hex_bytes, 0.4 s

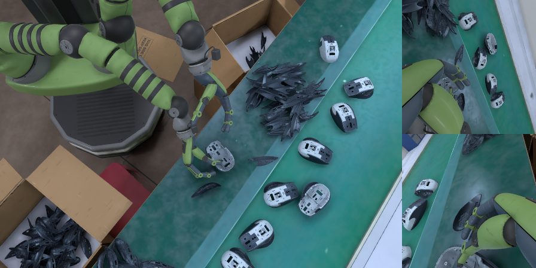R 46 1066 221, 79 54 -30, -53 35 -77, 25, tips 15 21 147, 23 62 144, 6 61 144. L 24 836 295, -13 28 -95, -69 -71 -11, 118, tips 15 27 141, 23 -110 144, 6 -110 144. Camera 1850, 0 95 30, 100 0 0

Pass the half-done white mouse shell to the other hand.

7FB7FC8427F77F3802EAD80284F8008007AD8018007AD8018008007FF800800800000800800800800800800800800800
